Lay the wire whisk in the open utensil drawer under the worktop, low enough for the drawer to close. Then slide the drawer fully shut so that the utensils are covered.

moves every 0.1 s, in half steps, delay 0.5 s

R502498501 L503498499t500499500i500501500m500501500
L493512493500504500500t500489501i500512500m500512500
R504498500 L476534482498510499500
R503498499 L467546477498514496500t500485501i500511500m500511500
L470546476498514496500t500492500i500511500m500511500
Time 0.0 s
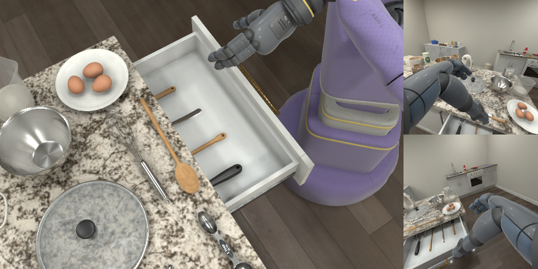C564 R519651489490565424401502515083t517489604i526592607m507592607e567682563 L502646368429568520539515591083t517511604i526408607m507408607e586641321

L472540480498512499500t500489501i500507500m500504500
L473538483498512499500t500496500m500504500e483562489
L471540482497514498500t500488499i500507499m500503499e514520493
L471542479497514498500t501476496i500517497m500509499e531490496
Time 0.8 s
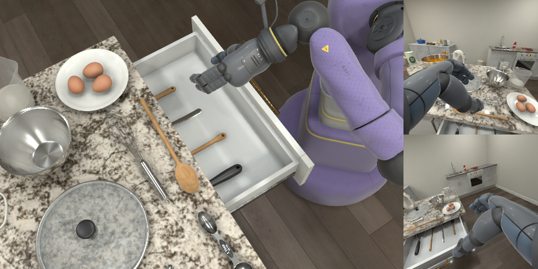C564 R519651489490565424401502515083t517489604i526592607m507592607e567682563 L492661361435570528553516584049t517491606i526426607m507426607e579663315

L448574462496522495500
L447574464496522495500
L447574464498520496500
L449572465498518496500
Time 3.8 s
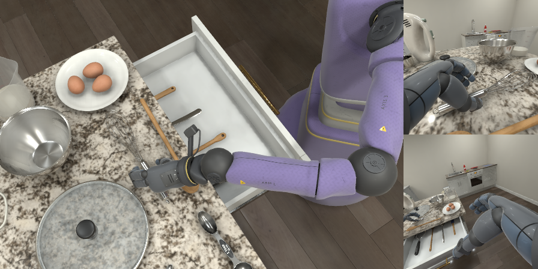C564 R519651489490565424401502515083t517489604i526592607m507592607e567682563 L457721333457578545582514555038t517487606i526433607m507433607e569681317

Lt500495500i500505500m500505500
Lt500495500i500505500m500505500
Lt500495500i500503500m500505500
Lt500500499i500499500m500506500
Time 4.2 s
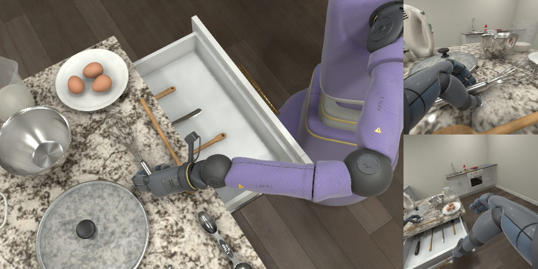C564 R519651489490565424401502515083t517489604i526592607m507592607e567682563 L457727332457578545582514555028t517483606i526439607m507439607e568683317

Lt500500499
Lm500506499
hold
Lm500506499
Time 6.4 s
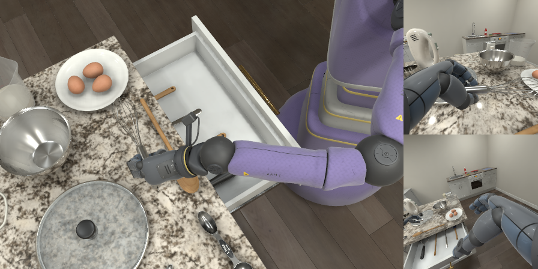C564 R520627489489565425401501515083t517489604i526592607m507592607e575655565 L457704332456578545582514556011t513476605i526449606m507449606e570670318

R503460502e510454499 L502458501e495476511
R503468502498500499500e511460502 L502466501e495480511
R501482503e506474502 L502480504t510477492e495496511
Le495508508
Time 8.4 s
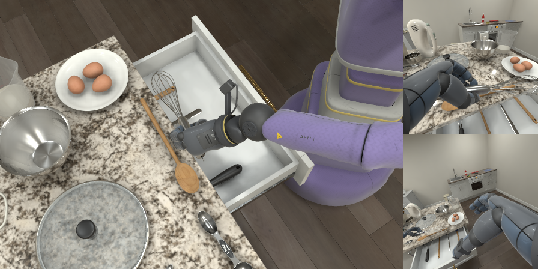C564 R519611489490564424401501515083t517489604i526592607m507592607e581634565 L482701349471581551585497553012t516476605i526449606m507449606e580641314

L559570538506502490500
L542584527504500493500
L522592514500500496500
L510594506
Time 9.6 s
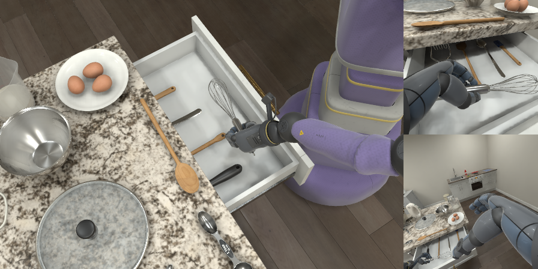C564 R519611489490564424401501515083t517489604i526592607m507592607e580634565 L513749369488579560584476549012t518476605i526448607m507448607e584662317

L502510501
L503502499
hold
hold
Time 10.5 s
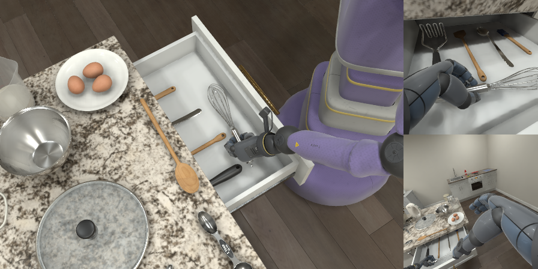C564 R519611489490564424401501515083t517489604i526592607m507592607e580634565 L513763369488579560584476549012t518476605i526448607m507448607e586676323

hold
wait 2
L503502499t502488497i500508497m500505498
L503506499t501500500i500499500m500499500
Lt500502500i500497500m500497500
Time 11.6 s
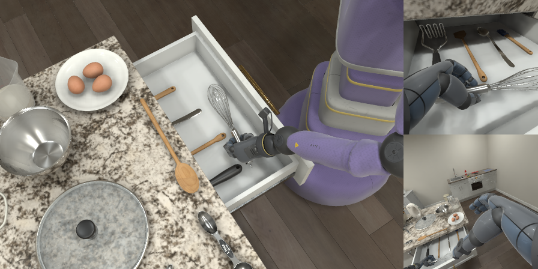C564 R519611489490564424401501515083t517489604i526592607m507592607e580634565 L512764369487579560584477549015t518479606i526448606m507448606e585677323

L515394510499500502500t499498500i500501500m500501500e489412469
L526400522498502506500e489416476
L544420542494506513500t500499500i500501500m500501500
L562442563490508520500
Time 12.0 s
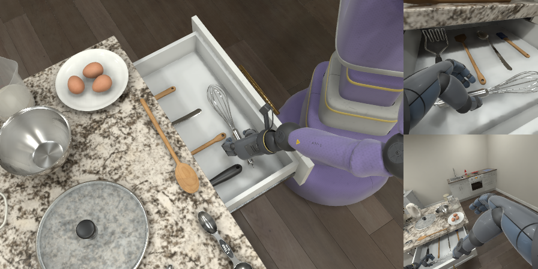C564 R519611489490564424401501515083t517489604i526592607m507592607e580634565 L513757369487580559584477549037t518487605i526434606m507434606e585673321

L572464577488508526500
L576484582489508529500
L576494585489510529500
L575498583487510527500
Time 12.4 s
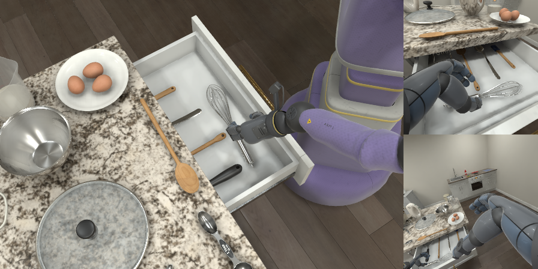C564 R519611489490564424401501515083t517489604i526592607m507592607e580634565 L516736372485580558585480549037t517486605i526433606m507433606e584656315

L573510580488508526500
L570526576489508524500e556598553
L556552562490506520500e548582555
L539574544493504515500e540568552
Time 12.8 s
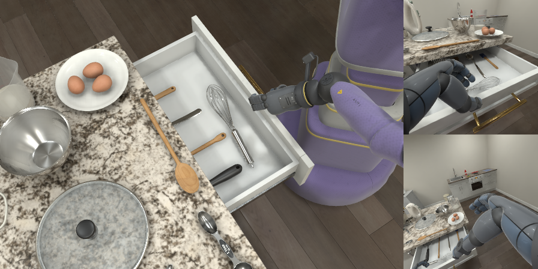C564 R519611489490564424401501515083t517489604i526592607m507592607e580634565 L531731389474581552590501543036t517486605i526434606m507434606e588660315

L523590524e530552545
L511594512e517540540
L501588503e506532535
L493576496
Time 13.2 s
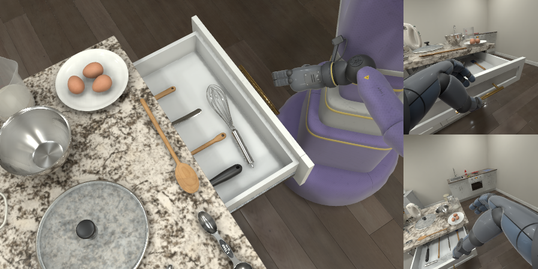C564 R519610489490564424401501515083t517489604i526592607m507592607e580634565 L546735406463580547591521536036t517486605i526434606m507434606e600681323

L480546487499500502500
L468516480
L458500473
L450498470
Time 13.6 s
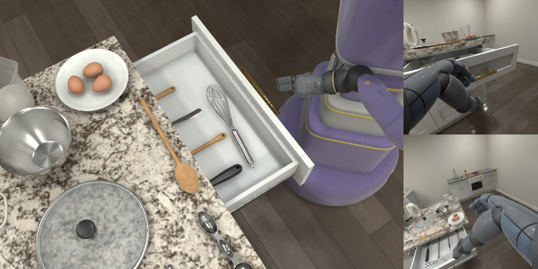C564 R519611490490564424401501515083t517489604i526592607m507592607e580634565 L550755411460579546590525534036t517486605i526434606m507434606e607694334

L432498459500500500500
L417500452m500497501
L410500447e452480486
L410498447e451480488
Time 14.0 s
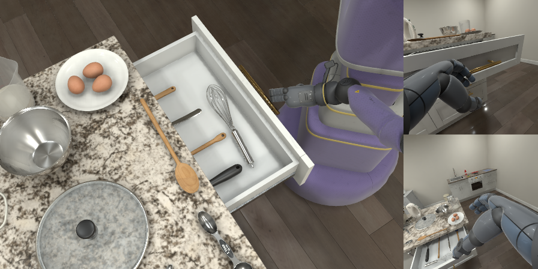C564 R519611490490564424401501515083t517489604i526592607m507592607e580634565 L545764407460579546590526534034t517486605i526436606m507436606e605696337

L412498448m500497501
L412498448
L410498447500502500500
L412498448m500497501
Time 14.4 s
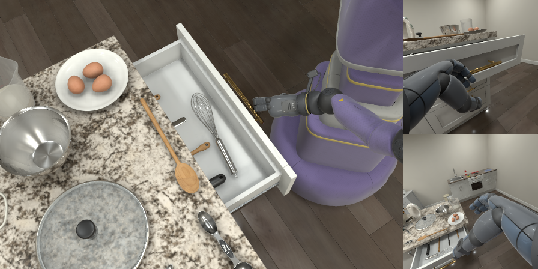C564 R519611490490564424401501515083t517489604i526592607m507592607e580634565 L531764399460579546590526534034t517486605i526436606m507436606e600694335

L417498452
L425496457e476508518
L434496462e488518523
L442496465m500497501e492522528
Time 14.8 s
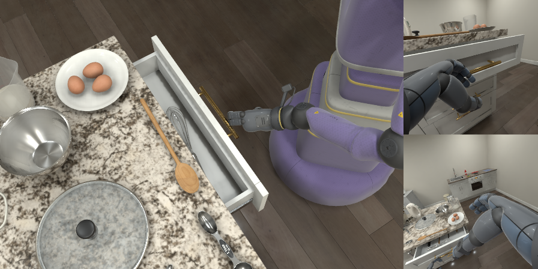C564 R519611490490564424401501515083t517489604i526592607m507592607e580634565 L513764388460579546590526534035t517486605i526435606m507435606e591691333

L448496469e489522531
L452496472m500497500e487520532
L460496477e486518529
L468496480
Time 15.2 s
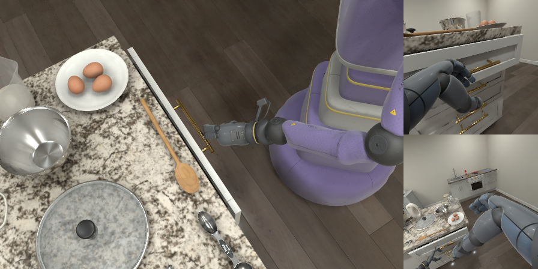C564 R519611489490564424401501515083t517489604i526592607m507592607e580634565 L496764378460579546590526534036t517486605i526434607m507434607e585691335

L475498484m500498500
L480496487499500502500m500501500
L488496492
hold
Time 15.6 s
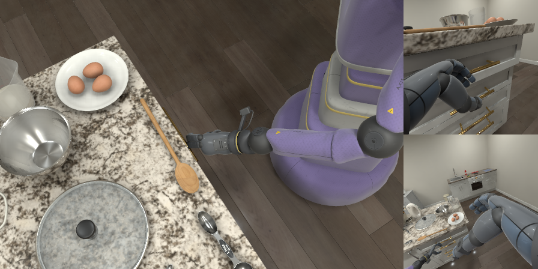C564 R519611490490564424401501515083t517489604i526592607m507592607e580634565 L485764372460579546590525534036t517486605i526434607m507434607e583696342

Lm500496501
Lm500494501
Lm500493501
Lm500492501
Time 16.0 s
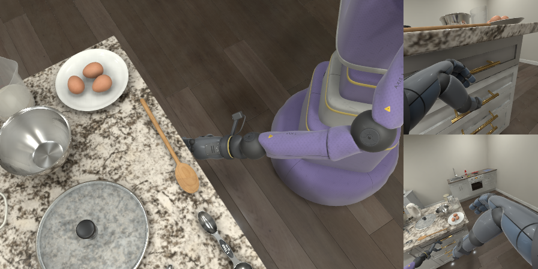C564 R520610490490564424401501515083t517489604i526592607m507592607e580634565 L481764369460579546590526534033t517486605i526437606m507437606e581699346

L499496497t500507501i500489501m500484501
L516488508t500519501i500477501m500472500
L539480520t500522499i500472500m500462497
L562478533t500518498m500464493
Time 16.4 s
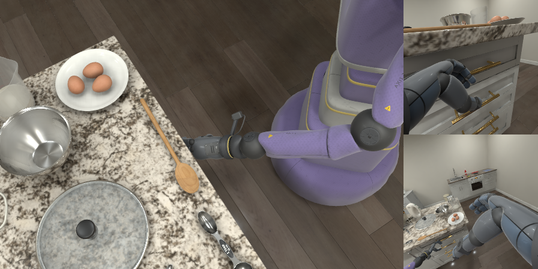C564 R520611490490564424401501515083t517489604i526592607m507592607e580634565 L481764369459579546590527534032t517486605i526438606m507438606e581699347

L576474541501502498500m500487498
L576472541i500502501m500501501
L569474537501500498500m500505502
L553480529m500504501e516484479
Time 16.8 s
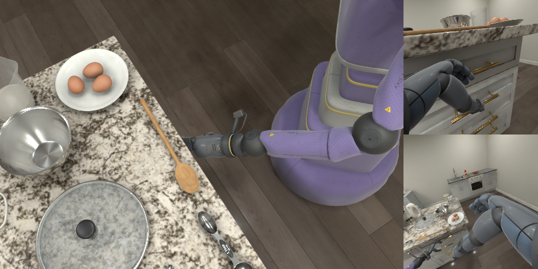C564 R519611490490564424401502515083t517489604i526592607m507592607e580634565 L482762370459579545590527534062t517498607i526421607m507421607e582697344

L536486521e508488488
L520492510
hold
hold
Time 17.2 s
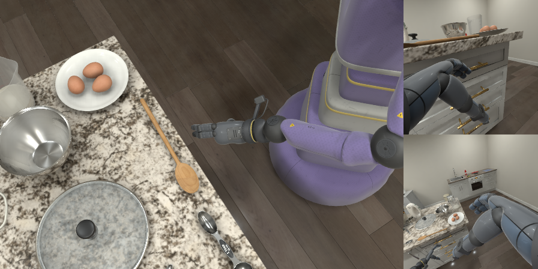C564 R519611489490564424401501515083t517489604i526592607m507592607e580634565 L497757379460579546590526534083t517511604i526405606m507405606e587691334

hold
hold
hold
L501496503
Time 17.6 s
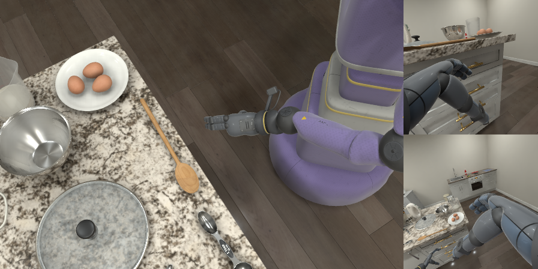C564 R519611489490564424401501515083t517489604i526592607m507592607e581634565 L504755382460579546590526534083t517511604i526408607m507408607e590688331

hold
hold
hold
hold
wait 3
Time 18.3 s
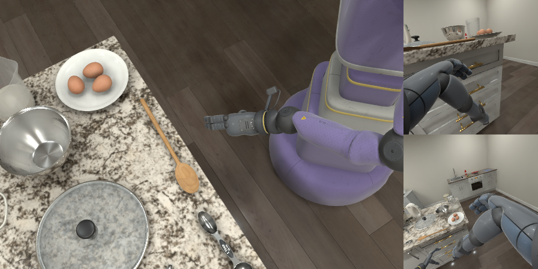C564 R519611489490564424401501515083t517489604i526592607m507592607e581634565 L503755383460579546590526534083t517511604i526408607m507408607e590688331

hold
hold
hold
hold
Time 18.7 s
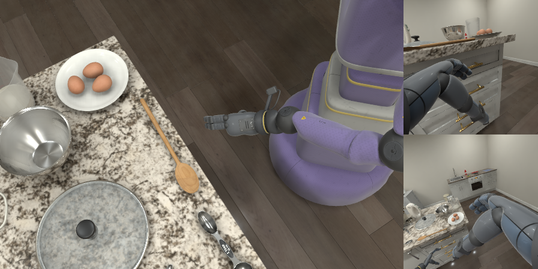C564 R519611489490564424401501515083t517489604i526592607m507592607e581634565 L503755383460579546590526534083t517511604i526408607m507408607e590688331

hold
hold
hold
hold
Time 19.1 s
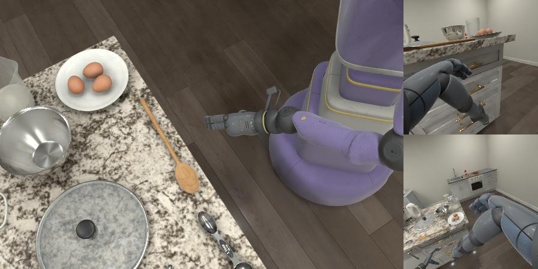C564 R519611489490564424401501515083t517489604i526592607m507592607e581634565 L503755383460579546590526534083t517511604i526408607m507408607e590688331

done
